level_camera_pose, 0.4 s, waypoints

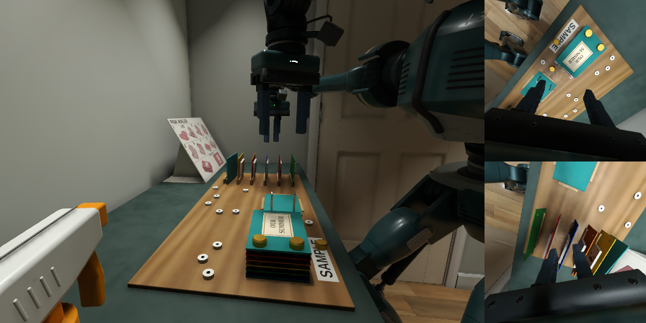R 97 78 743, 0 100 -1, -90 0 -43, 27. L 74 23 405, 0 100 0, -92 0 -38, 67. Base. Camera 887, 0 21 98, 100 0 0
R524519436500600499410500457027 L518506351500600500408500462067 B500500500

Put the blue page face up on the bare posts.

R523525445500600499400500499027 L523513371500600500400500507067
